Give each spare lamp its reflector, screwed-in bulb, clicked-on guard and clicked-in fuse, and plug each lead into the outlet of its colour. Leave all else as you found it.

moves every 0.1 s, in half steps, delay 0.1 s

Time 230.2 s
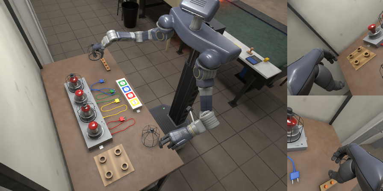C552 R423730530494600501405494530028t515526624i524568625m506568625r490540566l478539560e503712572 L543712342468594488588534533062t515492625i524414626m506415626r490459566l479461560e612731394

R460506604500528500500e504490513
R459506602500528500500e498486510
R459506602501528501500e494482508
R460506601501528501500
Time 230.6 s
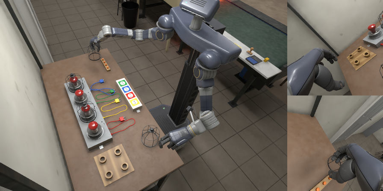C552 R414732552495600503414494550028t515526624i524568625m506568625r490540566l478539560e504709575 L543712342468594488588534533062t515492625i524414626m506415626r490459566l479461560e612731394

R459506602501528501500
R459506602500528500500
R460506601500528500500e475468499
R463512592501526501500e473468495
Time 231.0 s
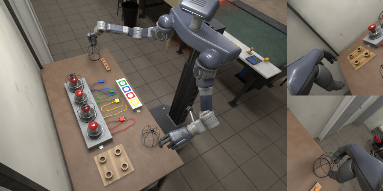C552 R404734575496600503426495567028t515526624i524568625m506568625r490540566l478539560e501705575 L543712342468594488588534533062t515492625i524414626m506415626r490459566l479461560e612731394

R474536563501518501500e483490488
R489558529501508501500e495512486
R497548508
R501522501
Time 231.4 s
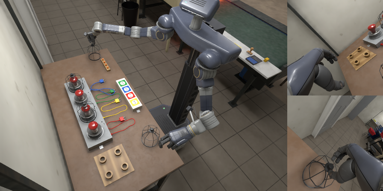C552 R399743587497600504434495575028t515526624i524568625m506568625r490540566l478539560e497702574 L543711342468594488588534533062t515492625i524414626m506415626r490459566l479461560e612731394

R503506497
hold
hold
hold
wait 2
